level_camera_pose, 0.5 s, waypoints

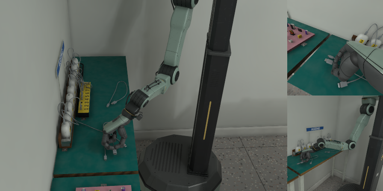R -97 1091 1167, 5 93 -36, -99 0 -13, 0, tips 22 47 128, 25 64 131, 8 53 78, -13 50 70. Base. Camera 1114, 2 56 83, 100 -4 0
R476773542505593464401500487000t500500500i500500500m500500500r500500500 B500500500

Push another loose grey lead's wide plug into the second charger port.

R475770543500595469402495482000t500504498i500497498r500501499
